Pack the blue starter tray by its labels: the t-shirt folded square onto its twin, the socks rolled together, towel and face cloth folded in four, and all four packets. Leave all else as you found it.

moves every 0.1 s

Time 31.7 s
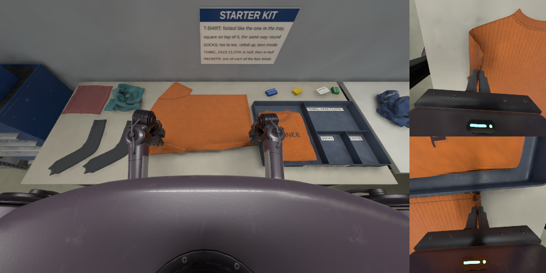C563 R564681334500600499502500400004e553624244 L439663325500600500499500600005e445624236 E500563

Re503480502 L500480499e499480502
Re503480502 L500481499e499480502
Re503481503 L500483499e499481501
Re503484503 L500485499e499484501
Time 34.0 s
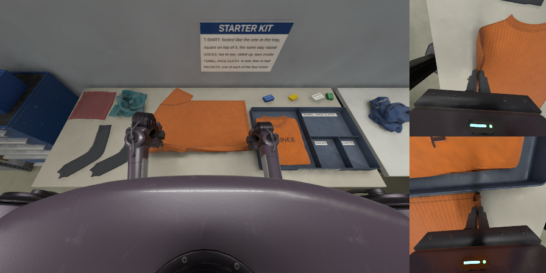C563 R564693331500600500502500400004e554623243 L439664322500600500499500600005e445623233 E500563

R500500490 L500499490 B509500500
R500499489 L499499489 B510500500
R500499487 L499500487 B512500500
R500499487 L500500487 B512500500
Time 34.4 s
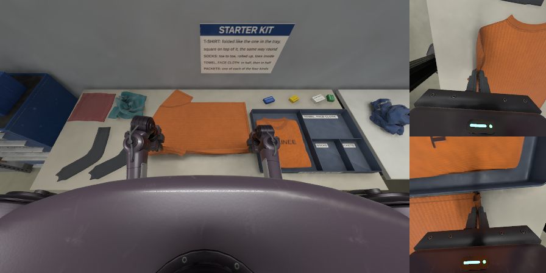C563 R564693327500600500502500400004e554623238 L439664318500600500499500600005e446622229 E500563

R500500486 L500499486 B513500500
R499499485 L500499485 B514500500
R499499484 L500500484 B515500500
R500499484 L500500484 B515500500
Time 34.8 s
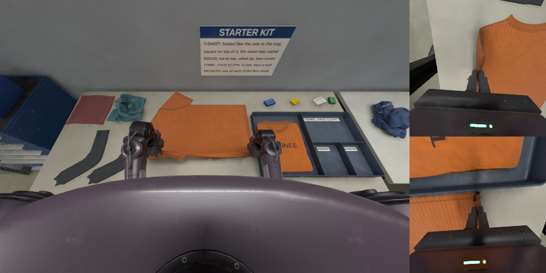C563 R564693321500600500502500400004e553623232 L439664312500600500499500600005e446621223 E500563

R500500484 L500499484 B515500500
R500500483 L500499483 B516500500
R500499483 L500500482 B517500500
R500499483 L499500482 B517500500
